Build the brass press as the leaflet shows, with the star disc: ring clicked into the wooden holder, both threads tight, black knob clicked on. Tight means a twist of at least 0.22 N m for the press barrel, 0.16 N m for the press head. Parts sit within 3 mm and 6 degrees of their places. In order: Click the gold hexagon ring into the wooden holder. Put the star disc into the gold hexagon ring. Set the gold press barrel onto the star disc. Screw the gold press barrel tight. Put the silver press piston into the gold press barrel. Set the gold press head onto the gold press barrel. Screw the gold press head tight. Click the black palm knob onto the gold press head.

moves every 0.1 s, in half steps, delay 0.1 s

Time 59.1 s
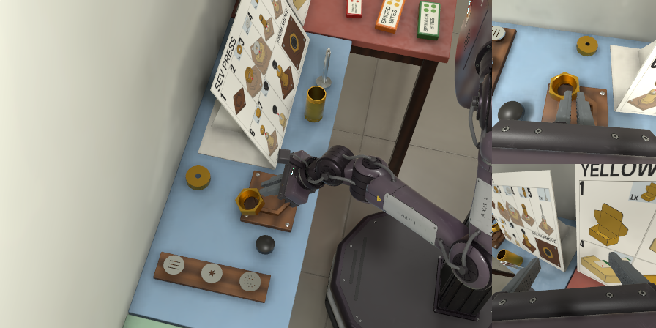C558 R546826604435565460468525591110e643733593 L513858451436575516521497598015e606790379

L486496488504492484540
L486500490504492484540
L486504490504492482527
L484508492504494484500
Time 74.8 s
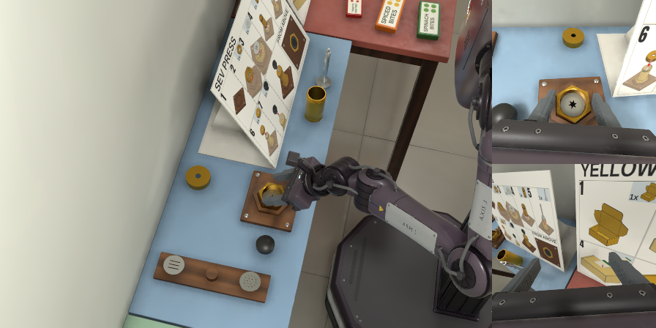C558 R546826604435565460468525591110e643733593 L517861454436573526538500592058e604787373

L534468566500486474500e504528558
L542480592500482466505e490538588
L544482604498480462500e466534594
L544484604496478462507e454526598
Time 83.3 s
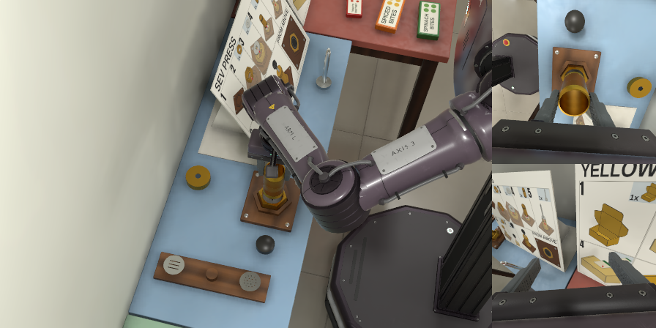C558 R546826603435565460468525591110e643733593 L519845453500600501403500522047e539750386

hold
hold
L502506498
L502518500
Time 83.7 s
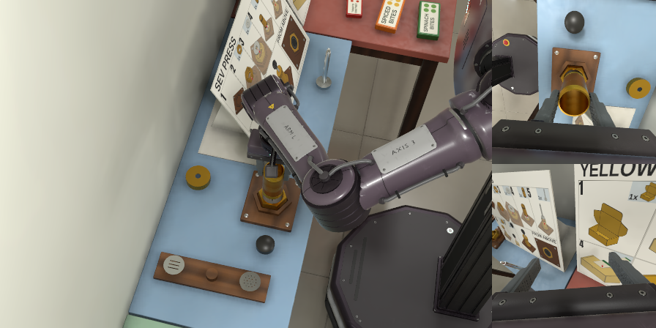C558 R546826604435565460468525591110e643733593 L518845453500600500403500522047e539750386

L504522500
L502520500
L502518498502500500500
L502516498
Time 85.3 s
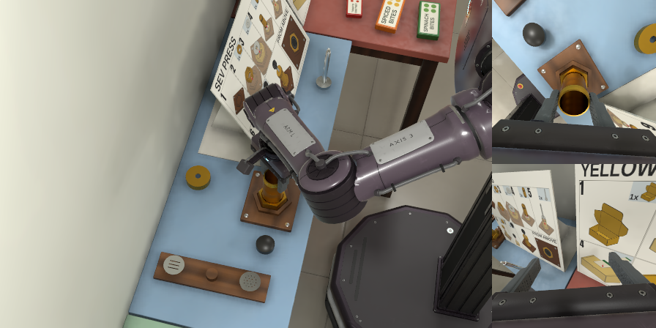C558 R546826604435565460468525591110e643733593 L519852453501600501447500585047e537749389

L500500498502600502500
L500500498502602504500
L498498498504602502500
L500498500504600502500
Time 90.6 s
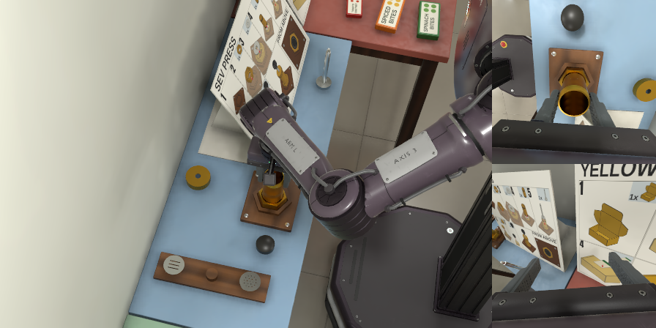C558 R546826604435565460468525591110e643733593 L519852453501600501406500535047e542758387

L500498498502602502500e484474508
L500498498502602502500
L500498498502602502500
L500500498502604504500
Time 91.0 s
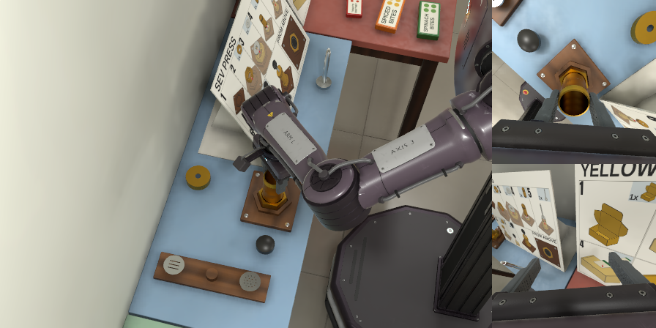C558 R546826604435565460468525591110e643733593 L519852453501600500459500591047e539753388

L500500498502604504500
L500500498502602502500
L500500500502602500500e486472512
L500500500502604502500
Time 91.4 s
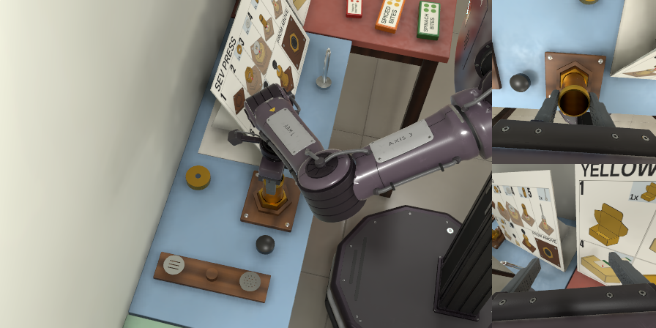C558 R546826604435565460468525591110e643733593 L519852453501600500535500594047e537748390

L500500500504604502500
L500500500502602500500
L500500500502602500500
L500500500502604500500
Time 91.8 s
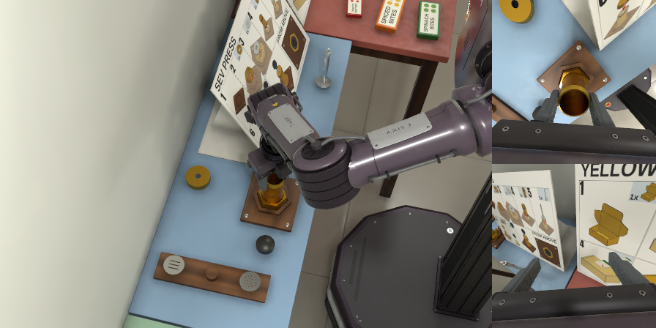C558 R546826604435565460468525591110e643733593 L519852453500600500591500541047e534742392

L500500500502604500500
L500500500502604500500
L502500500502596502500e490472522
L502500500502558502500
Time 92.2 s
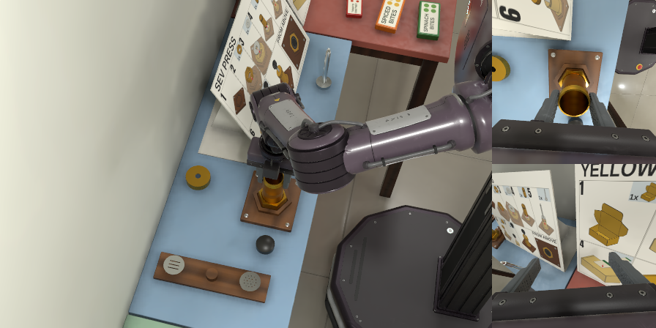C558 R546826604435565460468525591110e643733593 L518852453501600501594500465047e532737395

L502498500502520500500
hold
hold
L502498500500500500510
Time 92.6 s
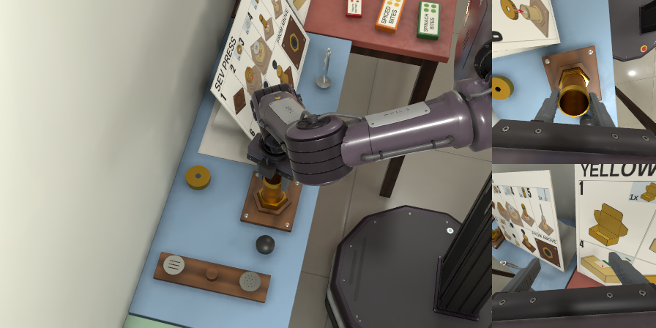C558 R546826604435565460468525591110e643733593 L518852453501600501586500449047e531734397

hold
hold
hold
hold
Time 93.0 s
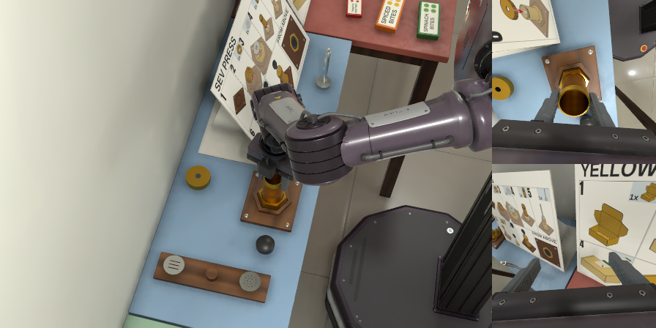C558 R546826604435565460468525591110e643733593 L518852453501600501586500449049e531734397

hold
L502500496500492500500
L502500496500456500500
L502500496500418500500
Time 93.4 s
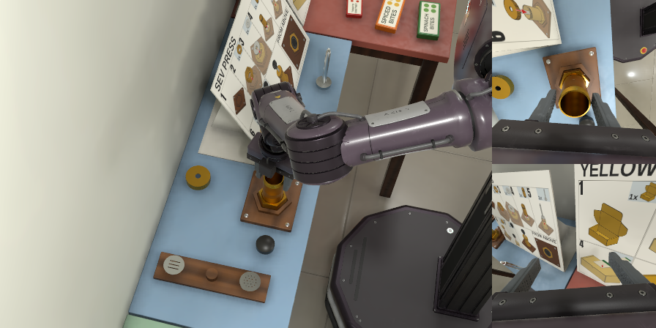C558 R546826604435565460468525591110e643733593 L518852454501600501589500455057e531734397

L502500496500400500500
L500500498500396500500
L500500498500396500500
L502498498500398498500
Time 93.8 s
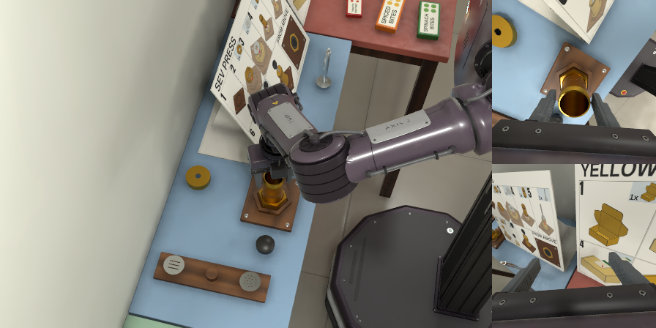C558 R546826604435565460468525591110e643733593 L518852453500600501596500528057e533740393

L502498498500398498500
L502500498500396500500
L502500498500396500500e508520496
L502498496500398498500
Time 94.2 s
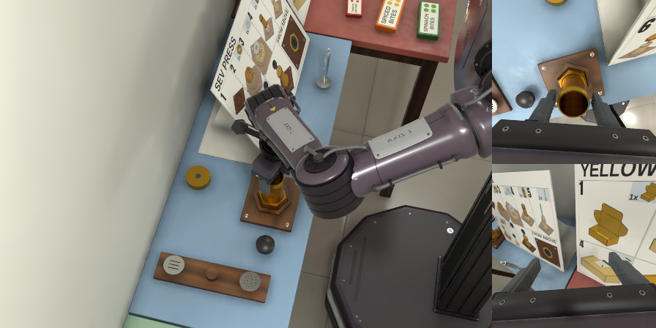C558 R546826604435565460468525591110e643733593 L519853453500600501548499588057e536746390

L502498498500398498500
L502500498498398500500
L502500498498396500500
L502500498500396498500
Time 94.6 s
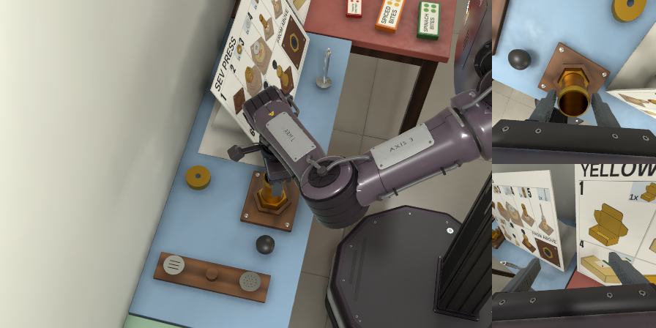C558 R546826604435565460468525591110e643733593 L518852453500600501472499596057e538751388

L502500498500398498500
L502498498500398500500
L502498498500396500500
L502500498500396498500e508516504
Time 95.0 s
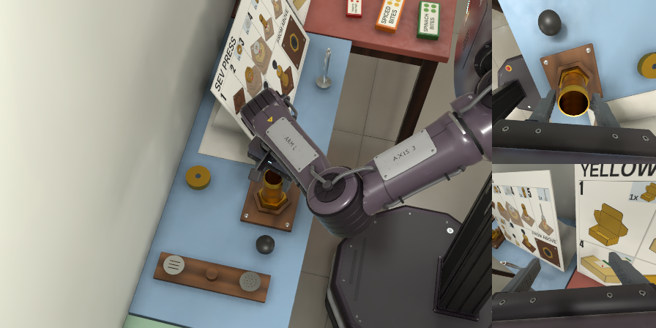C558 R546826604435565460468525591110e643733593 L518852453500600501412500548057e542756387

L502500498500398498500
L500498498498404500500
L500498498500440500500
L502500498500480500500
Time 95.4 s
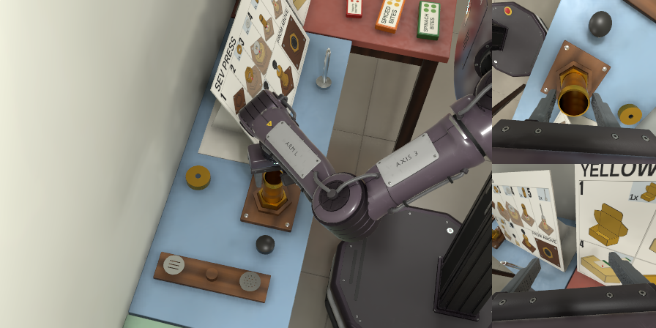C558 R546826604435565460468525591110e643733593 L518852453500600501403500478057e544760387

hold
L502498498500500500494
hold
hold
hold
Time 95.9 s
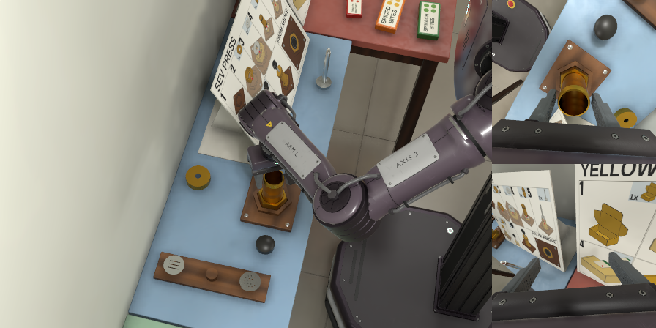C558 R546826604435565460468525591110e643733593 L518852453500600501403500474057e544761387

L502500498500500500494
hold
L502500498500500500494
hold
L502500498502508500500
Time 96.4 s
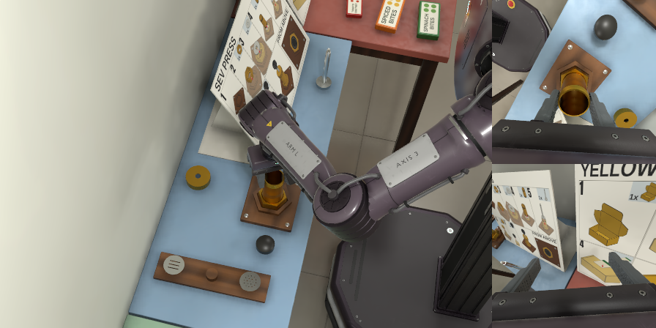C558 R546826604435565460468525591110e643733593 L518852453500600501403500474047e544761387

L502500498502544500500
L502500498500584500500
L502500498500600500500
L500500498500602502500
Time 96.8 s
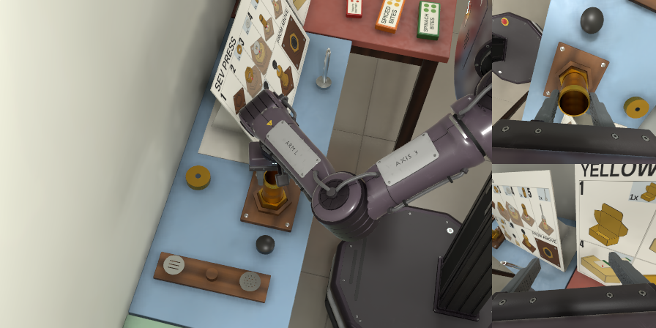C558 R546826604435565460468525591110e643733593 L518852453501600501400500507047e543759387

L500500498502604502500
L500500498502604502500e482474508
L500500498502602502500
L500500498502602502500
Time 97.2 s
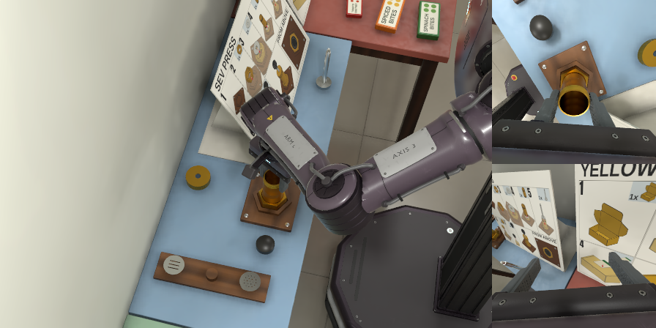C558 R546826604435565460468525591110e643733593 L519852453501600501434500575047e540754388

L500500498502604502500
L500500498502604504500
L500500498504602502500
L500500500504602502500
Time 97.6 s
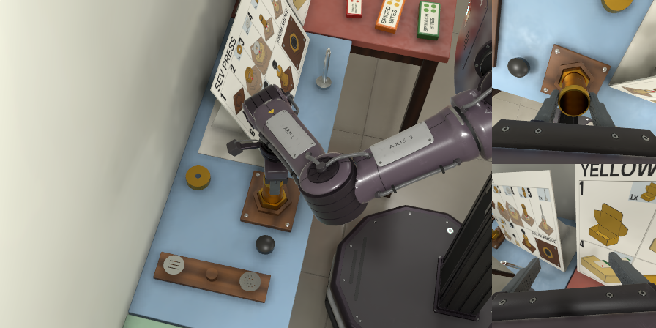C558 R546826604435565460468525591110e643733593 L519853453501600500507500600047e537750390

L500500500502604502500e486472514
L500500500502604500500
L500500500502602500500
L500500500502602500500
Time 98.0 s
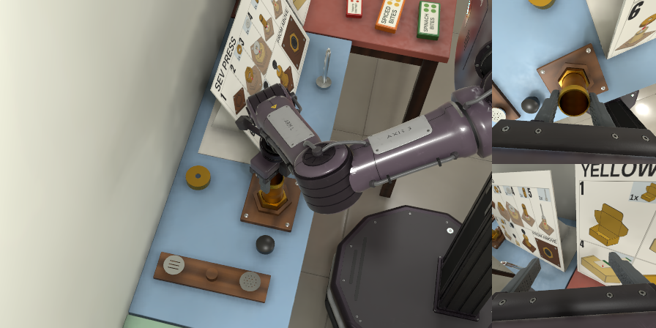C558 R546825603435565460468525591110e643733593 L519853453500600500575500566046e535744392

L500500500502604500500
L500500500502604500500
L500500500502602500500
L502500500502596500500
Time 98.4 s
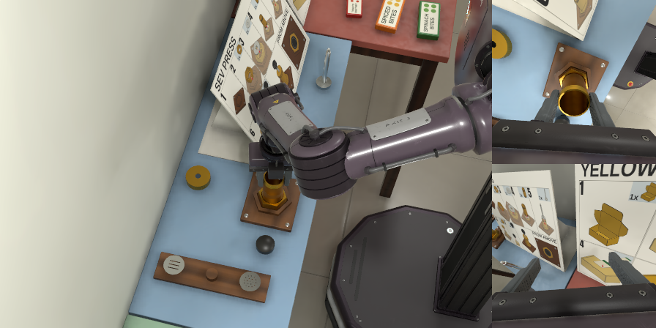C558 R546826604435565460468525591110e643733593 L518853453501600500600499493046e532738395

L502500500502560500500e494480514
L502500500502520500500
hold
hold
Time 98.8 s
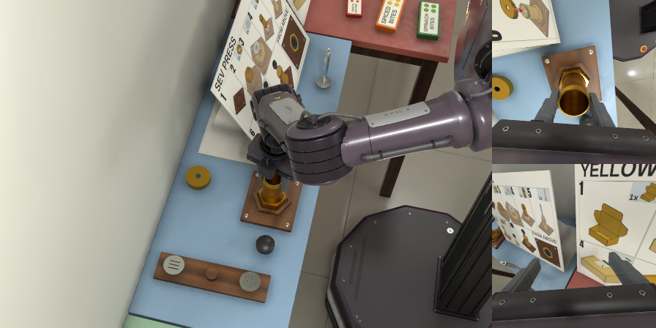C558 R546826604435565460468525591110e643733593 L518853453501600501586500449046e531734397

L502500500502500500510
hold
hold
hold
hold
